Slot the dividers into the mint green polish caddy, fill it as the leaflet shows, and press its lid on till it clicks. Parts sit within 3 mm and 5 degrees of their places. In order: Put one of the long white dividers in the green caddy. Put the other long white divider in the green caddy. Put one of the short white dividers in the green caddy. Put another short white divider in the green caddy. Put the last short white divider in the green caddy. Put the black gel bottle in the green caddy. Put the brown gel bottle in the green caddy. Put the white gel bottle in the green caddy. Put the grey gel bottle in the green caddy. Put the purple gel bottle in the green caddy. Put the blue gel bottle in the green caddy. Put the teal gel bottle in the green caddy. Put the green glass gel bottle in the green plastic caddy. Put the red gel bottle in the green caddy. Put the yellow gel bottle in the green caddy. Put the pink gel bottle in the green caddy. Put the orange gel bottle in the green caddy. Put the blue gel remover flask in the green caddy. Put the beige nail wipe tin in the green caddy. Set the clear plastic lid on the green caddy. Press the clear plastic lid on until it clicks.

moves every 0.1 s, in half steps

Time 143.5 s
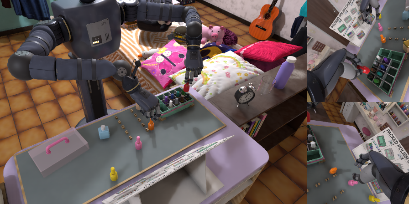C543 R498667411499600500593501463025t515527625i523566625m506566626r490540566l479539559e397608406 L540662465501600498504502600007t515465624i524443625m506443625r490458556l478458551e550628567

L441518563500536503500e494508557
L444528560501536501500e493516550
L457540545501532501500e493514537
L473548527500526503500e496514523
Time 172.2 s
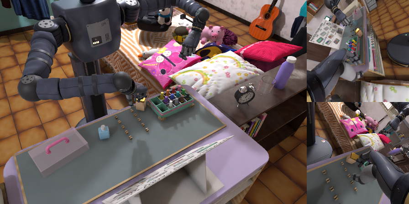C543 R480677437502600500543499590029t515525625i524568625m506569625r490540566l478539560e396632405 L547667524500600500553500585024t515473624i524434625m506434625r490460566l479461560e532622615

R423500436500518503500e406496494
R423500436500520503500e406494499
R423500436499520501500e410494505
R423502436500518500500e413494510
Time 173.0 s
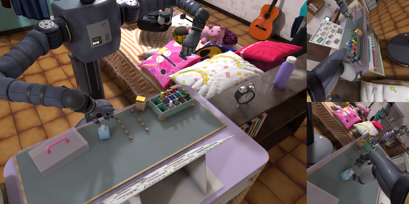C543 R449679412500600500565500576029t515525625i524568625m506569625r490540566l478539560e360629408 L547667524500600500553500585024t515473624i524434625m506434625r490460566l479461560e532622615

R491504492
hold
hold
R501498501500502500500
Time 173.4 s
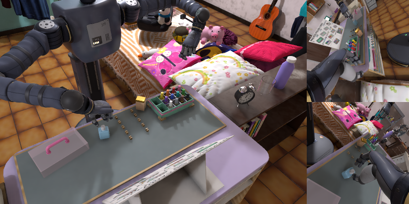C543 R449679412500600500565500576029t515525625i524568625m506569625r490540566l478539560e360629408 L547667524500600500553500585024t515473624i524434625m506434625r490460566l479461560e532622615

hold
hold
hold
R500526500500502500500t500506500i500496500m500495500
R501548501
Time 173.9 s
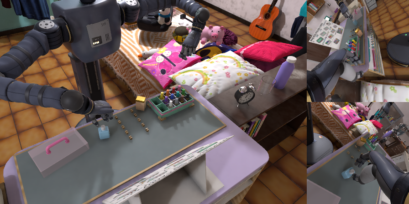C543 R449681412500600500566500575027t515526625i524567625m506568625r490540566l478539560e359630408 L547667524500600500553500585024t515473624i524434625m506434625r490460566l479461560e532622615

R501544501500502500500m500495500
R500528500t500505500i500496500m500495500
R500514500t500505500i500496500m500495500
Rt500505500i500496500m500495500
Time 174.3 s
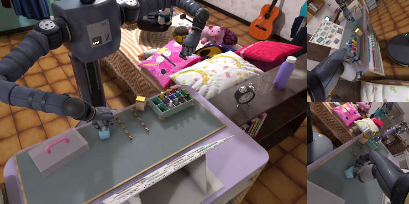C543 R449688412500600500567500574014t515532625i524562625m506561625r490540566l478539560e360632409 L547667524500600500553500585024t515473624i524434625m506434625r490460566l479461560e532622615

Rt500500499i500496500m500498500
Rt500500499i500496500m500500499
Ri500496500
hold
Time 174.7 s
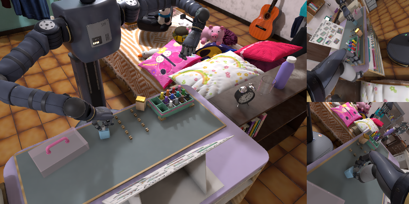C543 R450688412500600500567500574013t515531624i524558625m506560625r490540566l478539560e360632409 L547667524500600500553500585024t515473624i524434625m506434625r490460566l479461560e532622615

Rt500505499i499499500m500497500r500500499
Rt501506498r500500497l501501498
Rt501505499
R500498500t501505499i500498499r500500497l501500497
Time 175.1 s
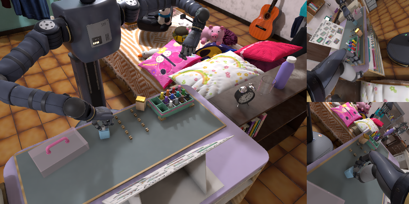C543 R450688412500600500567500574012t515532624i523558626m506560626r490540564l479540558e360632409 L547667524500600500553500585024t515473624i524434625m506434625r490460566l479461560e532622615

R500484500t500506499m500497499r500500497l500500498
R500468500500502500500r500500497l500500498
R504450504500512500500m500496498r500500497l500500498
R512438511500522500500i499497499r500501498l500501498
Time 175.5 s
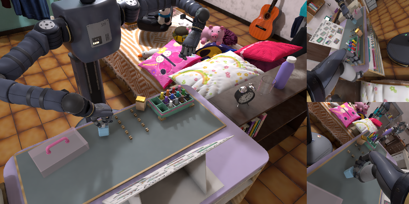C543 R450684412500600500568500573011t515533624i524558625m506560626r490540561l479540556e359631409 L547667524500600500553500585024t515473624i524434625m506434625r490460566l479461560e532622615

R525436523500530500500t500507498r500501498l500501498
R539444535500534500500t500508498m500496498r500501498l500501498e510476495
R550460543500536500500i499496499r500501498l500501498e521476492
R558472547500536500500r500501498l500501498
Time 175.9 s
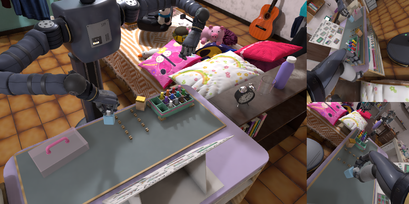C543 R458670419500600500585500553011t515533624i523558625m506559625r490541558l478541553e360626408 L547667524500600500553500585024t515473624i524434625m506434625r490460566l479461560e532623615

R558480549500536500500m500495498r500501498
R559486551501536499500
R561492552501536499500
R561494552500536500500
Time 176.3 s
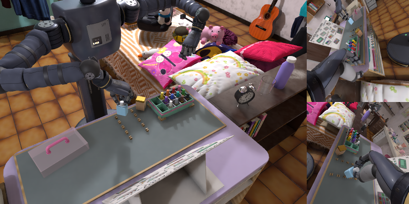C543 R471667430500600500596500528011t515533624i523557625m507559625r490542557l478542551e371624405 L547667524500600500553500585024t515473624i524434625m506434625r490460566l479461560e532623615

R561496552500538500500
R561498552499538499500
R561498552500536497500
R559500551501536499500
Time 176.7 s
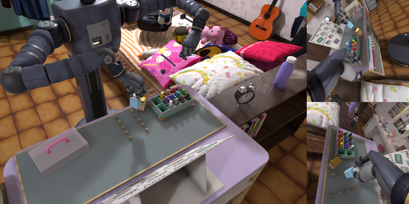C543 R484667441500600500600500501011t515533624i523557625m507559625r490542557l478542551e388622404 L547667524500600500553499585024t515473624i524434625m506434625r490460566l479461560e532623615

R559500551500538500500
R561500552500538500500e604488519 Le500498500
R561502552500536500500
R559502551499536499500
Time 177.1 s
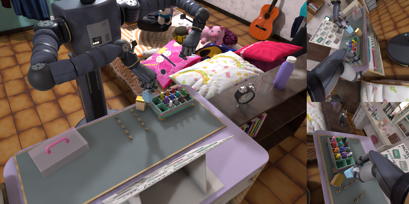C543 R498667452499600500596501474011t515533624i523557625m507559625r490542557l478542551e410620408 L547667524500600500553499585024t515473624i524434625m506434625r490460566l479461560e532623615

R552508544499532499500
R543510536500526500500
R524508521500516500500
hold
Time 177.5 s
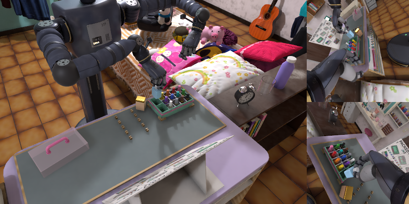C543 R507669460499600500589500455011t515533624i523557625m507559625r490542557l478542551e426621415 L547667524500600500553500585024t515473624i524434625m506434625r490460566l479461560e532623615

hold
hold
hold
hold
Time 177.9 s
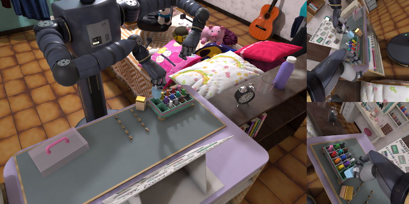C543 R507669460500600500589500455011t515533624i523557625m507559625r490542557l478542551e426621415 L547667524500600500553500585024t515473624i524434625m506434625r490460566l479461560e532623615

R501502501501498499500
R501508501501496499500
R500526500500496500500
R500544500e500518500
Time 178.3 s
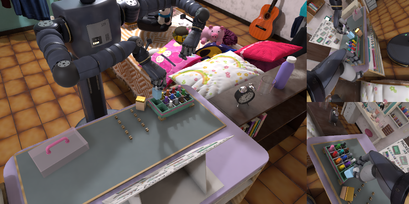C543 R507671460500600500590500457011t515533624i523557625m507559625r490542557l478542551e426623414 L547667524500600500553500585024t515473624i524434625m506434625r490460566l479461560e532623615

R499546501i500497499m499495498r499501499l500500499
R500540500
R500542500
R500542500
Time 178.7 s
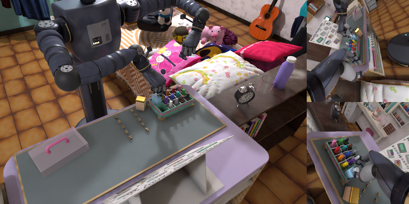C543 R507680460500600500590500457011t515533624i524557625m506559625r490543556l478542551e426628415 L547667524500600500553500585024t515473624i524434625m506434625r490460566l479461560e532623615

R499534499
R499524499
R499512501
hold
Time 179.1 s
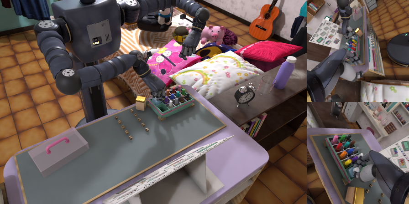C543 R507687460500600500590500457010t515533624i524557625m506559625r490543556l478542551e425631415 L547667524500600500553500585024t515473624i524434625m506434625r490460566l479461560e532623615

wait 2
Rt500504499i500499500m500498499
R500498500t501500500i500501500m500499500
Rt500498500i500502500m500502500
Rt500497500i500503500m500503500
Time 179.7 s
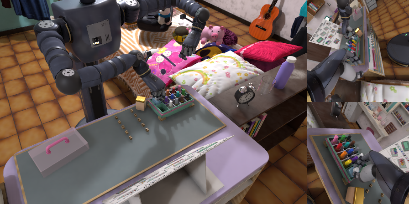C543 R507687460500600500590500457013t516532625i524558625m506560625r490543556l478542551e426631415 L547667524500600500553500585024t515473624i524434625m506434625r490460566l479461560e532623615

Rt500496500i500504500m500504500
R500496500t500496500i500507500m500505500r500499502l500499501
R500482500t500498500i500505500r500500504l501498505
R496468499r500499504l501499504
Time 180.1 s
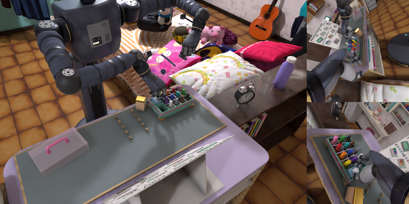C543 R507685460500600500590500457023t515528625i524565625m506565625r490542558l478540552e426630415 L547667524500600500553500585024t515473624i524434625m506434625r490460566l479461560e532623615

R479460497500494500500r500498506l501498504e479472487
R459460495500488500500r500498505l501499504e461472478
R439474493500484500500r500500503e440482471
R424494491500480500500r500500502l500501503e430492470 Le499504501
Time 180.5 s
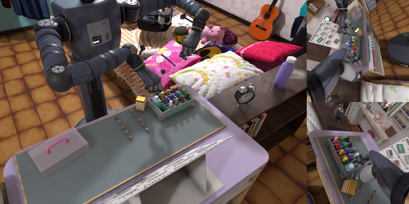C543 R499677459500600500593500464023t515528625i524565626m506566625r490541564l479539558e418626411 L547667524500600500553500585024t515473624i524434625m506434625r490460566l479461560e532621615

R432506492501480501500r500500502l500500502
R449512494500486503500
R473508497499492501500
hold
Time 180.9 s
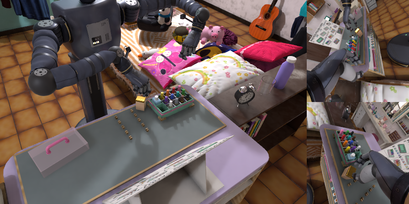C543 R488679458500600500597500475023t515528625i524565626m506566625r490541566l478539560e406626407 L547667524500600500553500585024t515473624i524434625m506434625r490460566l479461560e532622615

hold
R500500500
hold
hold
hold
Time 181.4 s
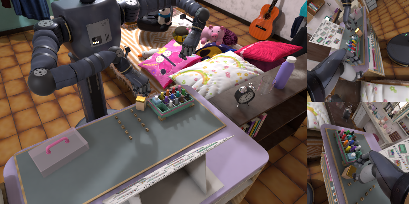C543 R487679458500600500597500475023t515528625i524565626m506566625r490541566l478539560e406626407 L547667524500600500553500585024t515473624i524434625m506434625r490460566l479461560e532622615

R500504500t500492500i500508500m501508500
R500506500t500484500i500516500m501516500
R499508499
R499506499m500509500
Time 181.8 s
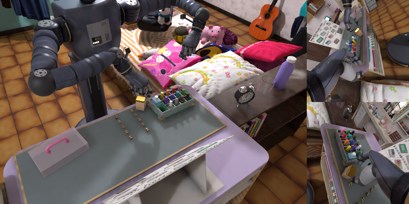C543 R487681458500600500597500475052t515514625i524580626m507580625r490541566l478539560e406627407 L547667524500600500553500585024t515473624i524434625m506434625r490460566l479461560e532622615

R500506500
R500506500
R500508500
R500508500
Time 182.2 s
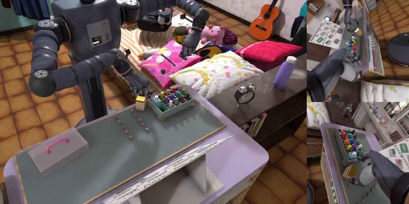C543 R487682458500600500597500475055t515512625i524581626m507582625r490541566l478539560e406628407 L547667524500600500553500585024t515473624i524434625m506434625r490460566l479461560e532622615

R500506500
R499506499
R499506499
R500508500
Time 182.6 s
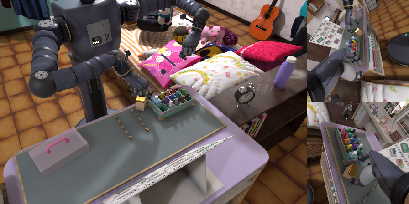C543 R487683458500600500597500475055t515512625i524581626m507582625r490541566l478539560e406629407 L547667524500600500553500585024t515473624i524434625m506434625r490460566l479461560e532622615

R500518500
R500526500
R500524500
R500516500
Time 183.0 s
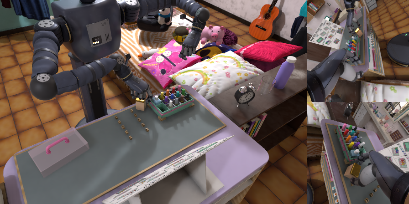C543 R487688458500600500597500475055t515512625i524581626m507582625r490541566l478539560e406631407 L547667524500600500553500585024t515473624i524434625m506434625r490460566l479461560e532622615

R500508500
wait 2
Rt500505500i500496500m500496500
Rt500506500i500495500m500495500
Ri500495500m500495500
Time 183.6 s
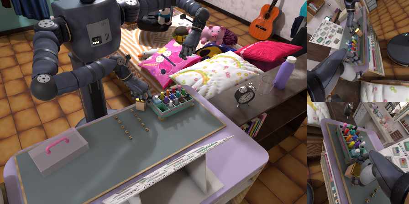C543 R488689458500600500597500475049t515515625i524578626m506579625r490541566l478539560e406632407 L547667524500600500553500585024t515473624i524434625m506434625r490460566l479461560e532622615

Rt500504500i500494500m500495500
Rt500504500i500494500m500495500
Rt499500500i500494500m500495500
Rt500502500i499499500m500499500
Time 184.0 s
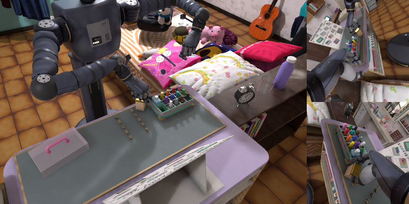C543 R488689458500600500597500475043t515517625i524574626m507575626r490541566l478539560e406632407 L547667524500600500553500585024t515473624i524434625m506434625r490460566l479461560e532622615

Rt500508499i499498499m500498499r500500499l501501499
R500498500t501512498i499497499r500500497l501500497
R500486500t501510498m500497499
R500470500t501510499i500494499m500495499r500500497l501500497
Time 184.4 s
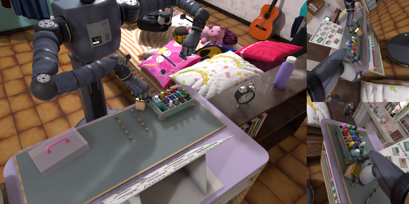C543 R488688458500600500597500475041t515518624i524574625m507575625r490541563l479539557e406632407 L547667524500600500553500585024t515473624i524434625m506434625r490460566l479461560e532622615

R500452500500510500500t501509499r500500497l501501497e506470497
R503440500500520500500e518458500
R511434497500528500500r500500497l500500498 Le499500501
R521434495501534501500r500501497l500500498
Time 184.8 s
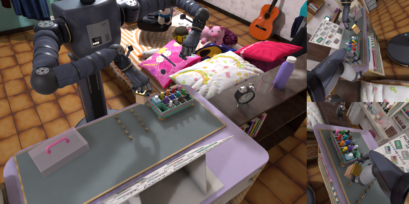C543 R489676457500600500593500462041t515518625i524574625m507574625r490541560l479540554e410624408 L547667524500600500553500585024t515473624i524434625m506434625r490460566l479461560e532623615

R535442488500536500500
R546456485500536500500
R556470480500536500500r500501498l500501499
R563486478500534500500
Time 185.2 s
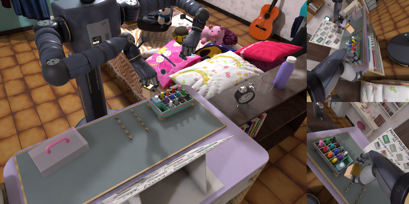C543 R497666455500600500581500441041t515518625i524574625m507574625r490541558l479540553e421618412 L547667524500600500553500585024t515473624i524434625m506434625r490460566l479461560e532622615

R565498478500534500500
R563506478499534499500r500501499l500501499
R551518482499532499500
R539526487500528500500
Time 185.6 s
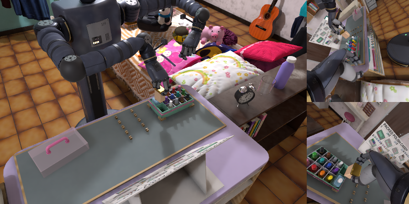C543 R511667450500600501561501421041t515518625i524574625m507574625r490543556l478541551e432619419 L547667524500600500553500585024t515473624i524434625m506434625r490460566l479461560e532622615

R522520493499516499500
hold
hold
R497498500500500500500
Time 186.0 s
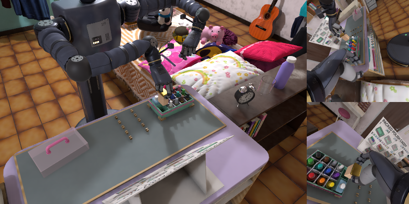C543 R514670449500600500555500417041t515518625i524574625m507574625r490543556l478541551e435621421 L547667524500600500553500585024t515473624i524434625m506434625r490460566l479461560e532622615

hold
hold
hold
R501504499501502501500
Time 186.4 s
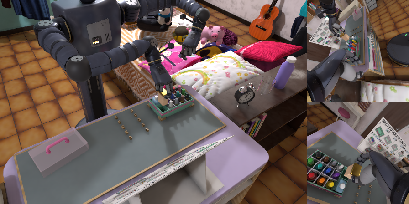C543 R514669449500600500555500416041t515518625i524574625m507574625r490543556l478541551e435621421 L547667524500600500553500585024t515473624i524434625m506434625r490460566l479461560e532622615

R501510499500506503500
R501526501500504503500
R501542501e503516503
R499546499e501516501
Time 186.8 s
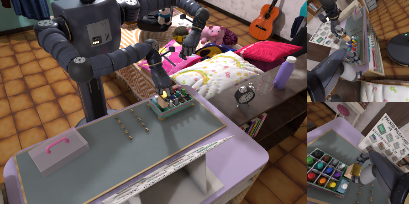C543 R515675449498600501553501415041t515518625i524574625m507574625r490543556l478541551e437623422 L547667524500600500553500585024t515473624i524434625m506434625r490460566l479461560e532622615

R499540499
R499542499
R500542500
R500534500
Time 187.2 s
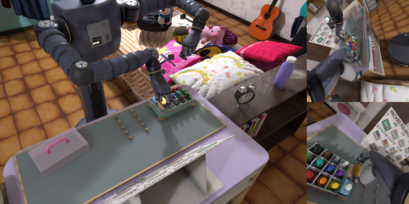C543 R515684449498600500553501415041t515518625i524574625m507574625r490543556l478541551e437628422 L547667524500600500553500585024t515473624i524434625m506434625r490460566l479461560e532622615

R500524500
R500512500
hold
hold
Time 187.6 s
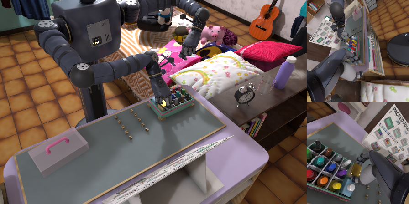C543 R515688449499600500553501415041t515518625i524573625m507574625r490543556l478541551e437630422 L547667524500600500553500585024t515473624i524434625m506434625r490460566l479461560e532622615

Rt501507499i499496500m499496499
R499498499t500502500i500499500m500499500
Rt500499500i500501500m500501500
Rt500498500i500502500m500502500
Rt500497500i500503500m500503500
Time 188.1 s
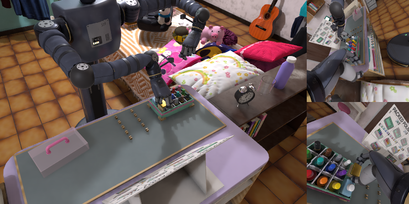C543 R515687448498600500553501415044t515517625i524575626m507576626r490543556l478541551e436630422 L547667524500600500553500585024t515473624i524434625m506434625r490460566l479461560e532623615

Rt500496500i500503500m500504500
Rt500496500i500503500
R500496500t500495500
R500478500t500499500r500498502l500499502
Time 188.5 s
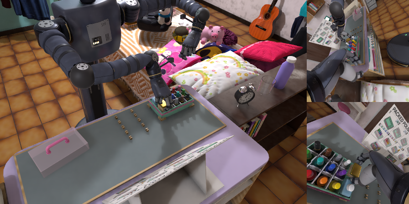C543 R515687448498600500553501415051t515513625i524578626m507579626r490543556l478541551e436630422 L547667524500600500553500585024t515473624i524434625m506434625r490460566l479461560e532623615

R494456497t500501500r500499504l500499503
R466454481500498500500r500497505l501497504e469470475
R436466464500496500500r500499506l501499505e440472456
R415480453500496500500
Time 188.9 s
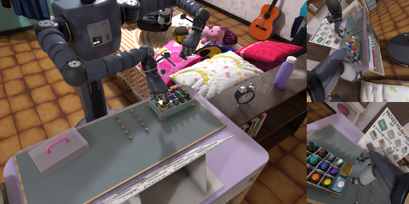C543 R508679445499600500554501416051t516514625i524579626m507579626r490540562l479539556e430624417 L547668524500600500553500585024t515473624i524434625m506434625r490460566l479461560e532623615

R407492448500496500500r500501503l500500503
R408496447500494500500r500500502
R409498448500494500500r500500502l500500502e393496463
R408498450500494500500e385492469
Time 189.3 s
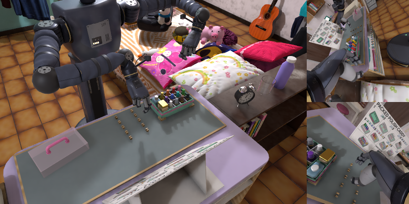C543 R488677433499600500557500418051t516514625i524579626m507579626r490540565l479539559e407624407 L547667524500600500553500585024t515473624i524434625m506434625r490460566l479461560e532622615

R407500448e383490478
R405502447501496501500
R408500447501494501500
R407500448500494500500
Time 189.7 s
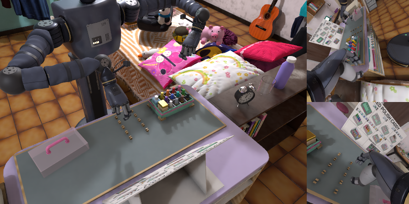C543 R467677422499600500561501420051t516514625i524579626m507579626r490540566l478539560e380623404 L547667524500600500553500585024t515473624i524434625m506434625r490460566l479461560e532622615

R407498448500496500500
R407500448500496500500
R410500448500494500500
R410500448
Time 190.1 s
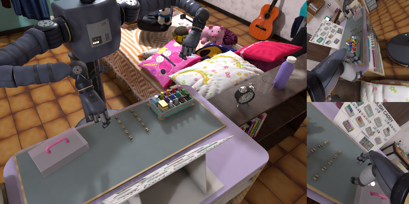C543 R447677410500600500564500423051t516514625i524579626m507579626r490540566l478539560e352623411 L547667524500600500553500585024t515473624i524434625m506434625r490460566l479461560e532622615

R408500450500496500500
R407500448500494500500
R407500448500494500500
R407502448500496500500
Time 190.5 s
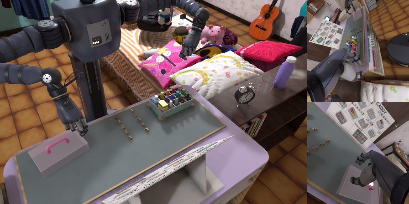C543 R426677399500600500567500425051t516514625i524579626m507579626r490540566l478539560e329623426 L547667524500600500553500585024t515473624i524434625m506434625r490460566l479461560e532622615

R410504448500496500500
R420508455500496500500e452502556
R436512464500496500500e467506543 Le499498501
R463508478
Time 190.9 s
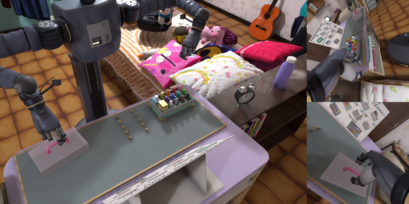C543 R409679389500600500569500427051t516514625i524579626m507579626r490540566l478539560e318623438 L547667524500600500553500585024t515473624i524434625m506434625r490460566l479461560e532623615

hold
hold
R501500501
hold
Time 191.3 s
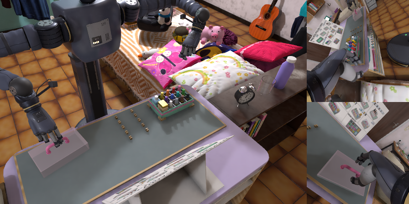C543 R408679388500600500569500428051t515514625i524579626m507579626r490540566l478539560e318623439 L547667524500600500553500585024t515473624i524434625m506434625r490460566l479461560e532622615

hold
hold
R501514499t500509500i500491500m500491500
R504528496t500512500i500489500m500488500
